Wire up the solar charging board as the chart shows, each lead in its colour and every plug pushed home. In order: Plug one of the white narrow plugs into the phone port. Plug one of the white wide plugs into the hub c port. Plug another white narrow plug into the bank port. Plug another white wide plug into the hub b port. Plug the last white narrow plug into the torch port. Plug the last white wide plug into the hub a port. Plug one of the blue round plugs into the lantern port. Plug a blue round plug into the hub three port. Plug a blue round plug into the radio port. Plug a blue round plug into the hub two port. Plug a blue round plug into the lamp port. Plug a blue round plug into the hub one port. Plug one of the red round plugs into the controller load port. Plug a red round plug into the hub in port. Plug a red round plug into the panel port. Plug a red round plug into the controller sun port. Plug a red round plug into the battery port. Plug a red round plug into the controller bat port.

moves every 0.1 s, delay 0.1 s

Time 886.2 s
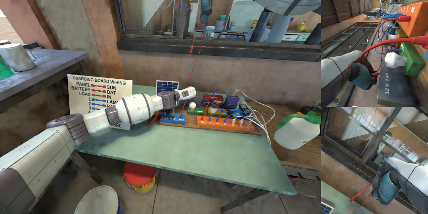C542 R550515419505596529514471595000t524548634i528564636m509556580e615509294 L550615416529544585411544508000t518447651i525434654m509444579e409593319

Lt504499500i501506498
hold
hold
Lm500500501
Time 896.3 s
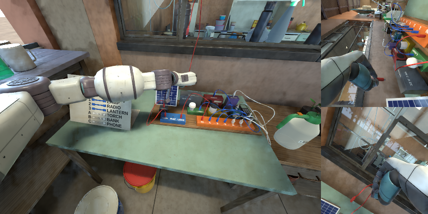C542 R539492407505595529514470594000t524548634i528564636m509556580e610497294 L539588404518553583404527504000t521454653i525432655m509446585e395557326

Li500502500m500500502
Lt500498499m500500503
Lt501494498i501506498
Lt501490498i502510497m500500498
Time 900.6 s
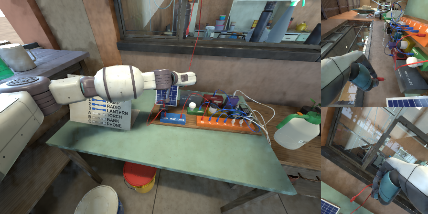C542 R539492407505595529514470594000t524548634i528564636m509556580e610497294 L538588405518553583404527504000t521454653i525433654m509446587e395557326

Lm500500496
hold
Lm500500496
hold
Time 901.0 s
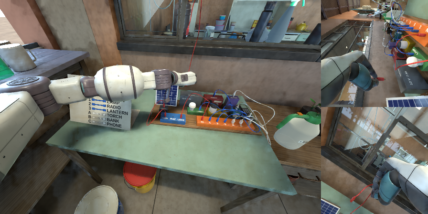C542 R539492407505595529514470594000t524548634i528564636m509556580e610497294 L538588405518553583404527504000t521454653i525432654m509446583e395557326

R501501500 L501501501
R506509505 L506504505498500501500m500498498
R513518511 L513508511496500502500
R520526517e509512499 L520511517494500503500
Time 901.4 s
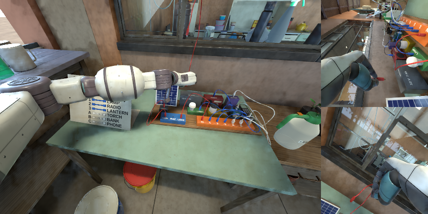C542 R540493408505595530514470594000t524548634i528564636m509556580e610498294 L539588406518554582404527503000t521454653i525432654m509445579e396557327

R523527519 L523515520492500503500
R522524518 L522514520492500503500
R520519516 L519514518493500503500
R515518513 L515515514494500503500
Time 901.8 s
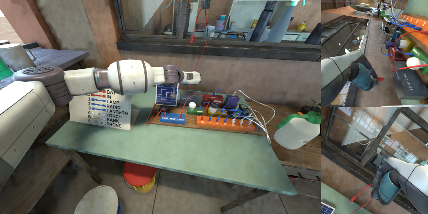C542 R548503414505596529514471595000t524548634i528564636m509556580e613503293 L547594413515562577403523501000t521454653i525432654m509444578e407549331

R511517510 L512517510494500503500
R507518506 L508517506495500502500
R504516504 L504515504496500501500
R502513501 L502512502497500501500
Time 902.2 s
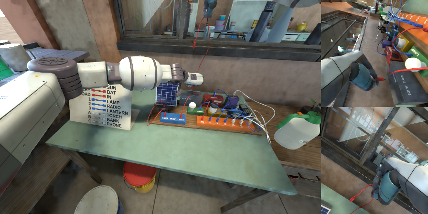C542 R553510419504596529514470594000t524548634i528564636m509556580e615508294 L553601417513568572402519499000t521454653i525432654m509444578e417545334

R501509501 L501508502498500501500
R501504500
L500502500
R500500500
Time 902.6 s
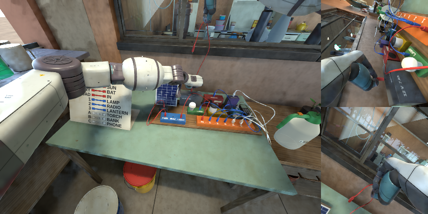C542 R554515420505595529514470594000t524548634i528564636m509556580e617511294 L553605418512571570402518499000t521454653i525432654m509444578e420544335

hold
hold
hold
hold
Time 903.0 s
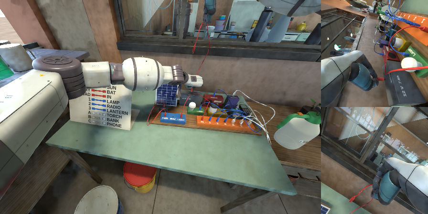C542 R554515420505595529514470594000t524548634i528564636m509556580e617511294 L553605418512571570402518499000t521454653i525432654m509444578e420544335

hold
hold
hold
L500497500e502492501
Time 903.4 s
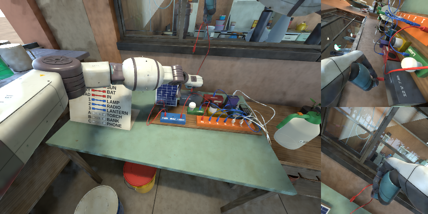C542 R554515420505595529514470594000t524548634i528564636m509556580e617511294 L553605418512571570402518499000t521454653i525432654m509444578e420544335

L500494500e500490500
L501494500e501493500
L500498499499500500500e500498500
hold
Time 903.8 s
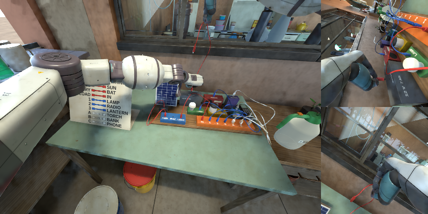C542 R554515420505595529514470594000t524548634i528564636m509556580e617511294 L553603418512571570402518499000t521454653i525432654m509444578e420542335

hold
hold
hold
hold
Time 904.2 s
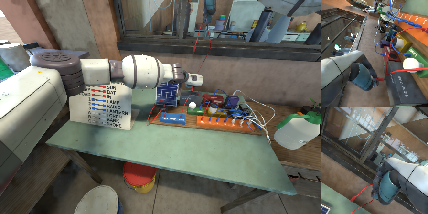C542 R554515420505595529514470594000t524548634i528564636m509556580e617511294 L553603418512571569402518499000t521454653i525432654m509444578e420542335

L501502500499500501500
L501504500499500502500
L501505499499500502500
L500505499498500502500
L500504499
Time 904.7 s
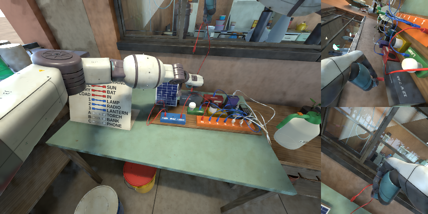C542 R554515420505595529514470594000t524548634i528564636m509556580e617511294 L554604417511572568401516499000t521454653i525432654m509444578e421540335

L500503499499500501500
L500504499499500501500
L501502501
L501502502
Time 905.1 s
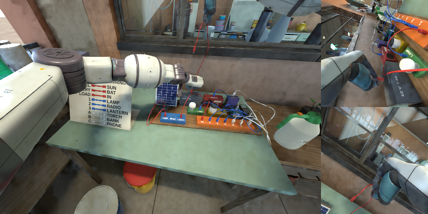C542 R554515420505595529514470594000t524548634i528564636m509556580e617511294 L554606417509574567401514498000t521454653i525432654m509444578e422539335

L502503502
L502503503
L502504502
L501503501
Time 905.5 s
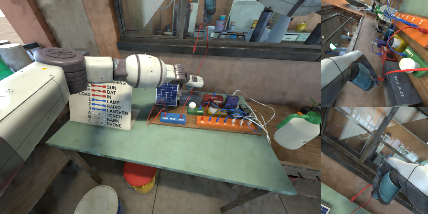C542 R554515420505595529514470594000t524548634i528564636m509556580e617511294 L554607418509574567401514498000t521454653i525432654m509444578e424539336

L500503500500500499500
L498504499500500498500
L497505498500500497500
L497504498
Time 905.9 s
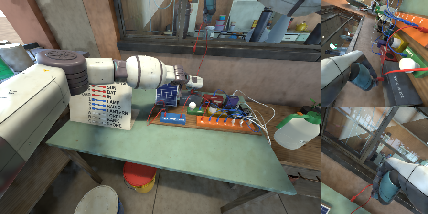C542 R554515420504595530514470594000t524548634i528564636m509556580e617511294 L554608418510574567401515498000t521454653i525432654m509444578e423541336

hold
hold
hold
hold
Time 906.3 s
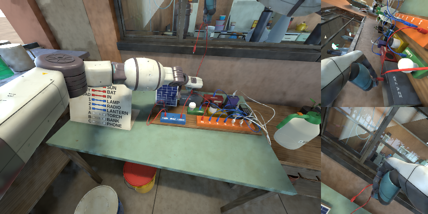C542 R554515420505595530514470594000t524548634i528564636m509556580e617511294 L554608417512573567401517498000t521454653i525432654m509444578e422543335

hold
L498505502498499499500t502490497i502511496
L498507503496499497500t502489497i502512496
L498509502
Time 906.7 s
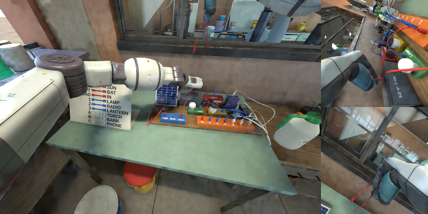C542 R554515420505595530514470594000t524548634i528564636m509556580e617511294 L554608417512574567402518498000t520454653i525432654m509444578e422543335

L498510501499500498500
L499512500
L498513501499500499500
L498513502
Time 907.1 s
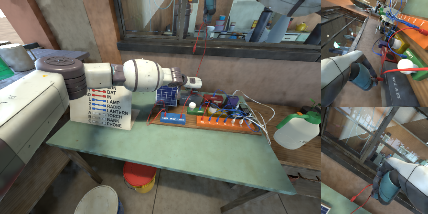C542 R554515420505595530514470594000t524548634i528564636m509556580e617511294 L554609418514575565402521497000t519452652i525431655m509444578e421545336

L498511502499500499500
L497510501499500498500
hold
L499508501500500501500
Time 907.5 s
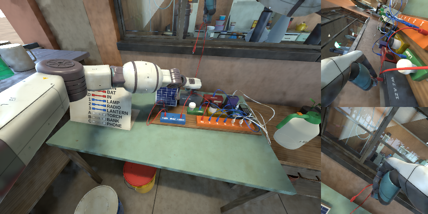C542 R554515420504595530514470594000t524548634i528564636m509556580e617511294 L553610418516575565403524498000t519451652i524431655m509444578e420547335

L500507502500500504500
L500507502
hold
hold
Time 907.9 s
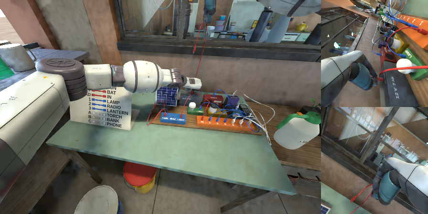C542 R554515420505595530514470594000t524548634i528564636m509556580e617511294 L554610418515574565402522498000t519451652i524431655m509444578e421546335

hold
hold
L499506502
L499504502
hold
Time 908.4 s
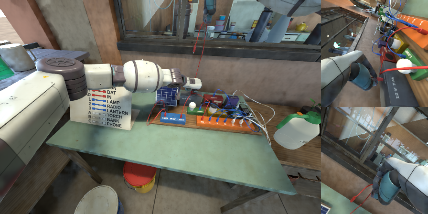C542 R554515420505595530514470594000t524548634i528564636m509556580e617511294 L554610418515575565402521498000t519451652i524431655m509444578e421546335

L498504501
hold
hold
L500501501500500500500
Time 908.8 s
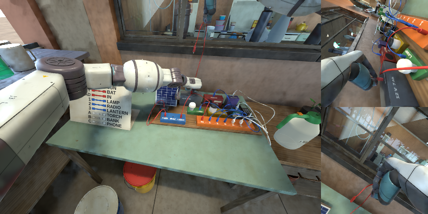C542 R554515420504595530514470594000t524548634i528564636m509556580e617511294 L554610418515575565402521498000t519451652i524431655m509444578e421545335

hold
hold
L499501500
L500500500
hold
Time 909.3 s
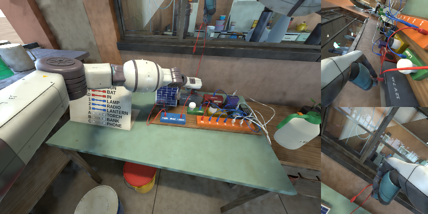C542 R554515420504595530514470594000t524548634i528564636m509556580e617511294 L554610418515575565402521498000t520452652i525431655m509444578e421545335

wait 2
Lt503489496i503514495
Lt503492497i502511496m500501502
Lt502501499i500501498m500501506
Lt501509501i498491500m500501508
Lt501511501i498488500m500502510
Lt501511501i498487501m500500504
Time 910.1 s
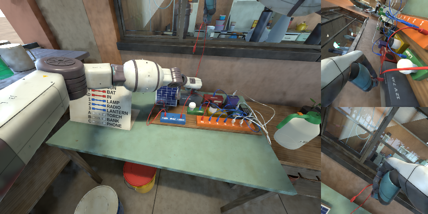C542 R554515420504595529514470594000t524548634i528564636m509556580e617511294 L554610418515575565402521498000t520455652i525430654m509445584e421545335

Lt500506500i499494500m500500503
Lt500502500m500500503
Li500501500m500500503
Lm500500503
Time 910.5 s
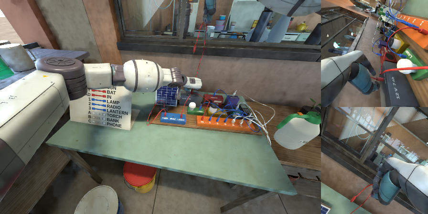C542 R554515420505595529514470594000t524548634i528564636m509556580e617511294 L554610418515575565402521498012t521465653i523419655m509446590e421545335

Lt500499500
L499496496
L496490489499500501500
R497505496499498500500 L492484481
R493513491498494500500 L489479474
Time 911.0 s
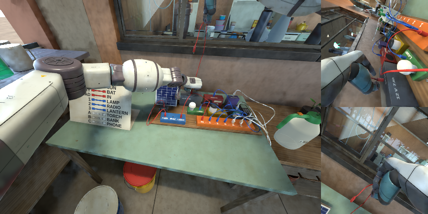C542 R554515420504595529514470594000t524548634i528564636m509556580e617511294 L553608416514575564402521498011t521464653i523420655m509446593e419544335

R489522485497489499500 L484480468501499500500
R485528482496485498500 L480483465501499501500
R483533480495483498500 L476489464501499502500e466499489
R482535479494482499500 L475490465502499502500e469498489
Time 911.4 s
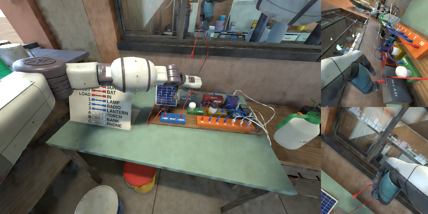C542 R550522414502596527501473596000t524548634i528564636m509556580e621516292 L547601404513575565402520497011t521464653i523420655m509446593e408544332

R482536477494482499500 L474492465502499503500e468498488
R482536477494482499500e509516495 L473494465502499503500e469499487
R481535478494482498500 L472494465502499503500e469498486
R481535478493482498500 L471493466502499503500e469496485
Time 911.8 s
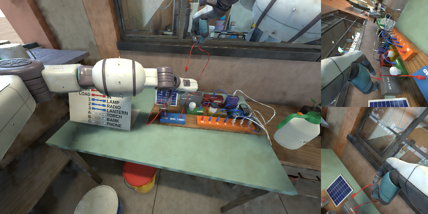C542 R542537405499598520476481595000t524548634i528564636m509556580e625523290 L536597390510573568402517496011t521464653i523420655m509446593e394544327

R481537478493482499500 L471494468502499503500e472497485
R481535478494482499500 L474494471502499502500e473497485
R482535478494482499500 L477496474501499502500
R483534479494483499500 L480496477501499502500
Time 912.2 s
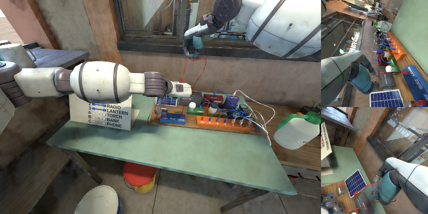C542 R534551396498599512453489587000t524548634i528564636m509556580e627530289 L524594377507570571401514496011t521464653i523420655m509446593e382543321

R484530481494485499500 L483495481501499502500
R485527483495486499500 L486497484501499502500
R487523486496488499500 L490499490
R489520488496490499500e497507503 L496500495
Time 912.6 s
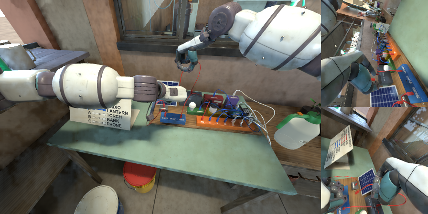C542 R528563388499600504435496575000t524548634i528564636m509556580e627537290 L516592369505569572401512495011t521464653i523420655m509446593e375543317

R492515491497493499500 L500500499
R494512493498494500500
R497507496498496500500
R499504498
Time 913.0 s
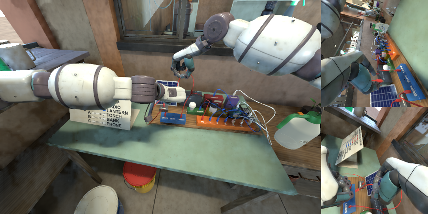C542 R524570384499600501426499567000t524548634i528564636m509556580e626539291 L516592367504569572401512495011t521464653i523420655m509446593e374542316

hold
hold
hold
hold
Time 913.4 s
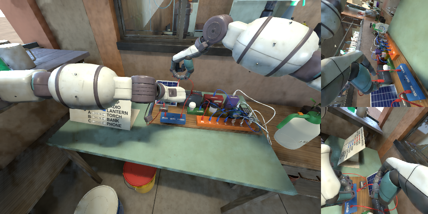C542 R524571383500600500425500566000t524548634i528564636m509556580e625539291 L516592367504569572401512494011t521464653i523420655m509446593e374542316

hold
hold
hold
hold
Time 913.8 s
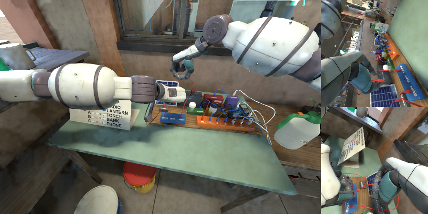C542 R524571383500600499425500566000t524548634i528564636m509556580e625539291 L516592367504569572401512494011t521464653i523420655m509446593e374542316

hold
hold
hold
hold
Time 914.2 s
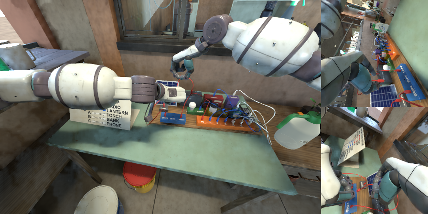C542 R524571383500600500425500566000t524548634i528564636m509556580e625539291 L516592367504569572401512494011t521464653i523420655m509446593e374542316

hold
L503500506500500501500
L507501512
R500500500 L509503516500500502500e511495508
L508506517e513494508
L505507515500501502500e510497506
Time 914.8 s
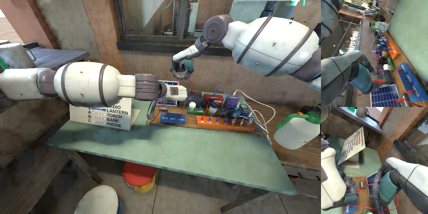C542 R523571383500600499425500566000t524548634i528564636m509556580e625539291 L518593372503569572401510494011t521464653i523420655m509446593e378541319

L502510511e505502503
L499508509500500501500
L499506507
L500504504
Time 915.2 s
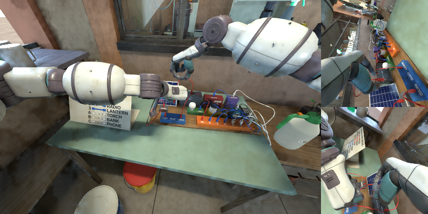C542 R523571383500600500425500566000t524548634i528564636m509556580e625540291 L519596376502569572400508495011t521464653i523420655m509446593e380542320

hold
hold
hold
hold
Lt500497500i500503500
